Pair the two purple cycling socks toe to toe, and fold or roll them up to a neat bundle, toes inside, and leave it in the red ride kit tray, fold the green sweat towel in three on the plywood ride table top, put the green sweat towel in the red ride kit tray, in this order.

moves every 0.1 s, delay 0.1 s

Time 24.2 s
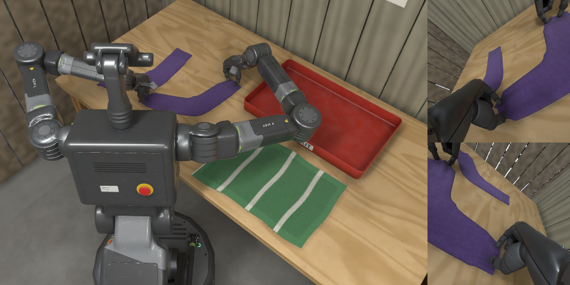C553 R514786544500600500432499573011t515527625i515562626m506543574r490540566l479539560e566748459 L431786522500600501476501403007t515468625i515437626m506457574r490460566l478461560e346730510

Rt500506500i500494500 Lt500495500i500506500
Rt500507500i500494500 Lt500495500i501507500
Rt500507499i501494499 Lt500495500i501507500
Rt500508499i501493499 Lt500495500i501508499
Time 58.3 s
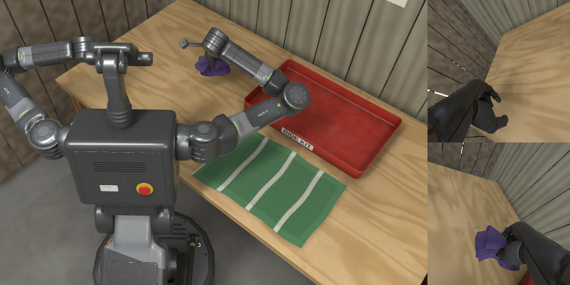C553 R500759535500600500510500599000t511547623i517572625m506546563r490543556l478542551e561741473 L408760527500600500498500400019t515477625i516430625m506456575r490460566l479461560e328723498

R551498491500515500500i501475492 L560501494
R551499491500515499500 L560501494500501500500
R551499491500515499500t508528487 L560501494
R550499491500515499500 L560502494
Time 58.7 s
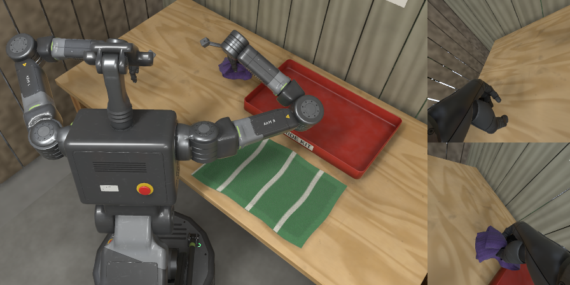C553 R520759532500600500530500595000t509546624i516571625m506547563r490543556l478542551e567739458 L432761525500600499497499400019t515477625i516430625m506456575r490460566l479461560e353720510

R550498491500515500500t509529487 L560502494e561484510
R550498491500515500500 L559502494e560479503
R550499491500515499500 L559500494e559485500
R548503490500514499500t509531486i503474492 L558501493e560492497
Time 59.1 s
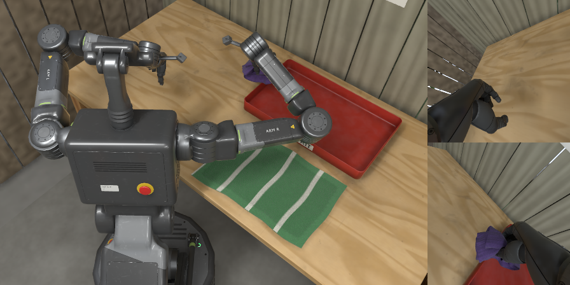C553 R541759528500600500549501587000t509545624i516570625m506547563r490543556l478542551e570737445 L456762523499600499497499400019t515477625i516430625m506456575r490460566l479461560e377714513

R544512488500511499500 L555501494501501499500e554488492
R539522484501508500500 L550501495e550489489
R530530481501505500500 L543500495e543494489
R523534481 L535501496
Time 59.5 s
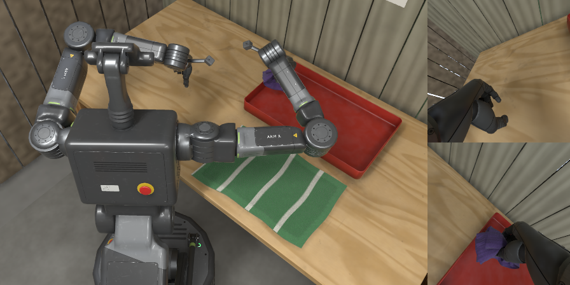C553 R557767523499600500559500581000t509545624i518569625m506547563r490543556l478542551e571735431 L477763521499600500496500400019t515477625i516430625m506456575r490460566l479461560e397711509

R514533487i501475491 L523499498
R507528492 L512499499
R501523497 L504499499
R500518498
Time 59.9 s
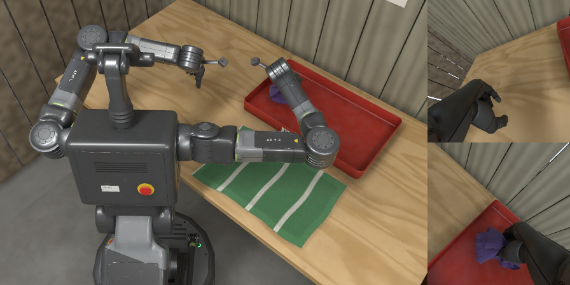C553 R561778519500600500559500581000t508545624i516569625m506547563r490543556l478542551e571733424 L483763521500600500496500400019t515477625i516430625m506456575r490460566l479461560e403711508

R499511499
hold
hold
hold
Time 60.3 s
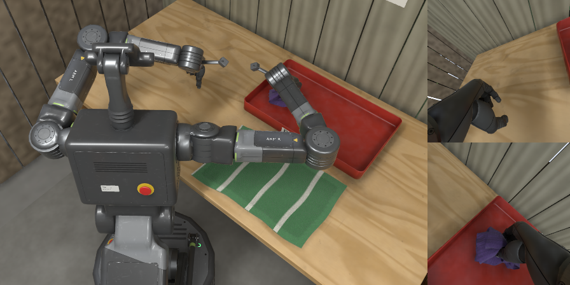C553 R561782519500600500559500581000t508545624i516569625m506547563r490543556l478542551e571732423 L483763521500600500496500400019t515477625i516430625m506456575r490460566l479461560e403711508

hold
hold
R497498500 L497499499
hold
hold
R499498499
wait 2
R499498500t510528489i503478493m500498500
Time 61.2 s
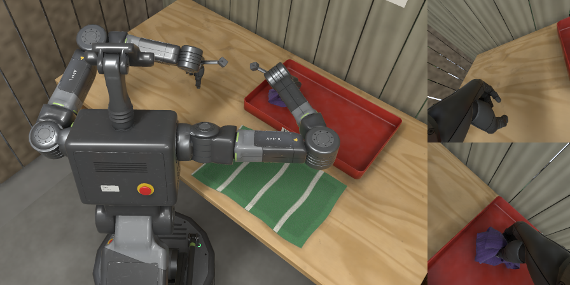C553 R561782519500600500559500581000t508545624i516569625m506547563r490543556l478542551e571732424 L483763521500600500496500400019t515477625i516430625m506456575r490460566l479461560e403711508

R500498501t508505498i501492498m500498503r500499502l501499502
R500497501t507480502i499511501m500497508r500498507l501498505
R501497501t506468500i498519500m500498508r500498508l501498507
R501497501t505468499i498520500m500500507
R501498502t501473497m500499505r500499504l500499504
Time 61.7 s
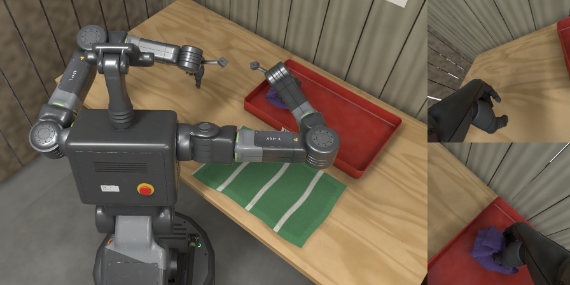C553 R561782520500600500559500581026t515522626i515582626m506544571r490541563l479539557e571733424 L483763521500600500496500400019t515477625i516430625m506456575r490460566l479461560e403711508

R500498502t500488498i500503500r500500502l500500502
R500497502t499496499i500499500m500499501
R501497501t499501500r500500501
R501497501i500499500
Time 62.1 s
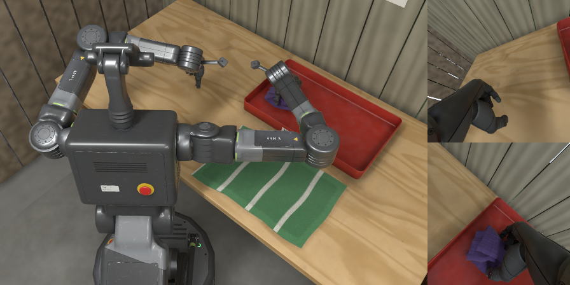C553 R562781521500600500559500581046t515505624i515588625m506544575r490541566l479539560e571733425 L483763521500600500496500400019t515477625i516430625m506456575r490460566l479461560e403711508

R501498501
R500496501
R500487500
R499477499
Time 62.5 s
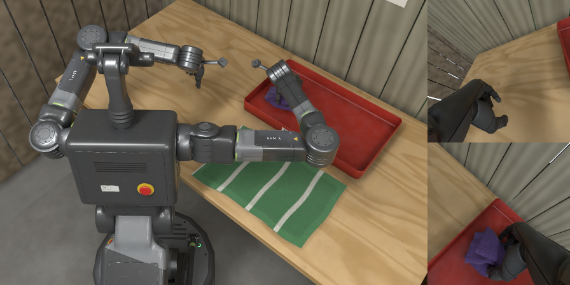C553 R562781522500600500559500581045t515506624i515588625m506544574r490540566l479539560e571733426 L483763521500600500496500400019t515477625i516430625m506456575r490460566l479461560e403711508

R499469499
R499466499
R499467500
R499471499
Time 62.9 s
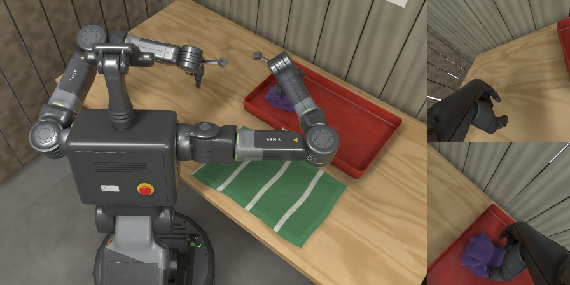C553 R562769522500600500559500581045t515506624i515588625m506544574r490540566l479539560e571734427 L483763521500600500496500400019t515477625i516430625m506456575r490460566l479461560e403711508

R499481499
hold
hold
hold
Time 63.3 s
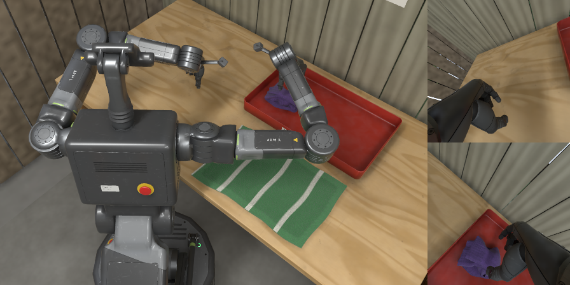C553 R562763522500600500559500581045t515506624i515588625m506544574r490540566l479539560e571734428 L483763521500600500496500400019t515477625i516430625m506456575r490460566l479461560e403711508

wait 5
R490498505500498500500t500503500i500497500
R479498512500495500500t500509500i500492500
R465498521500492500500t500513500i500488500
R458499526500491499500t500512500i500488500
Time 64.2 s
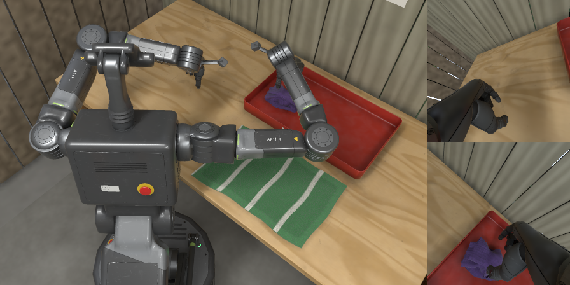C553 R557763525500600500556500583037t515511624i515583625m506544574r490540566l479539560e571736435 L483763521500600500496500400019t515477625i516430625m506456575r490460566l479461560e403711508

R452499530500490499500t500510500i500490500e495510548
R450498531500490500500t501503500i501494499r500500499l500500499e492509549
R449497531500489500500t500497500i500498500r500500499e488507550
R449499531500489500500t500501500i500498500r500499500e485507549
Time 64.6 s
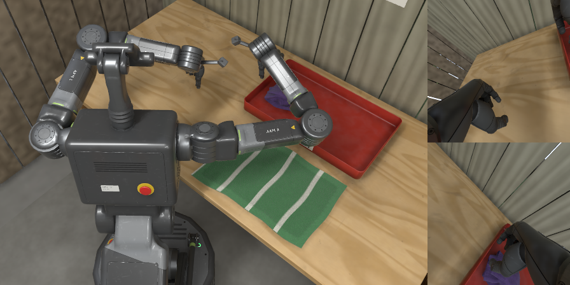C553 R539763537500600500544500590021t515522624i515571625m506543574r490540566l479539559e568740454 L483763521500600500496500400019t515477625i516430625m506456575r490460566l479461560e403711508

R449499531501489500500t500508499i500492499m500500499r500500499
R449499531501489500500t500501500i500499500m500500501r500500501l500500501
R449499531500489500500t500503500i500497500m500500501
R450498531500490500500t500498501i500503501m500500501r500500501
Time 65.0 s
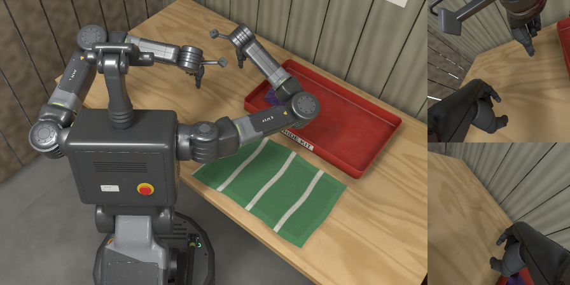C553 R522763548500600500531500595016t515525624i515567625m506543574r490540565l478539559e562742469 L483763521500600500496500400019t515477625i516430625m506456575r490460566l479461560e403711508

R450498531500490500500
R450498531501489500500e471500537
R451499530501489500500e469498535
R453499528501490500500e469498532
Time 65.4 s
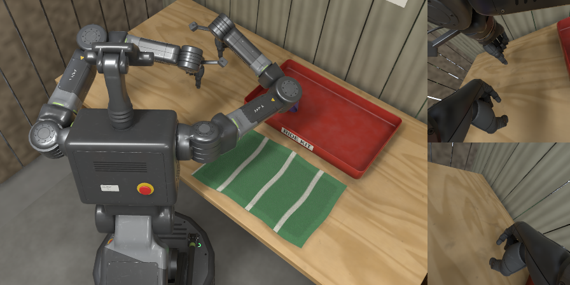C553 R500763563500600499515501599019t515523625i516570626m506543574r490540566l478539560e548742489 L483763521500600500496500400019t515477625i516430625m506456575r490460566l479461560e403711508

R461499523501492500500
R470498517501494501500
R483498509
hold
